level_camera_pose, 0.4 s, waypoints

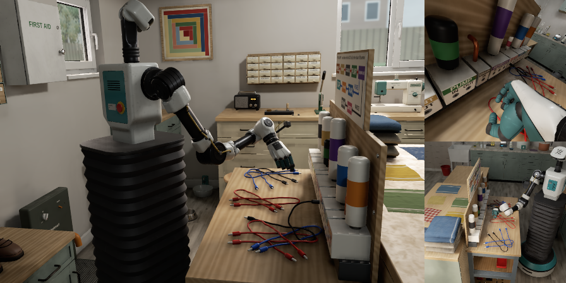R 321 477 1488, 31 95 7, 22 0 -98, 13, tips 17 27 106, 17 67 107, 6 44 74, -10 40 66, -21 39 59. Base. Camera 593, -1 22 98, 100 4 0
R580619622531595507522500402013t500500500i500500500m500500500r500500500l500500500 B500500500

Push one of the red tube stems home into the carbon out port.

R572622625521596518566500425013l500500499
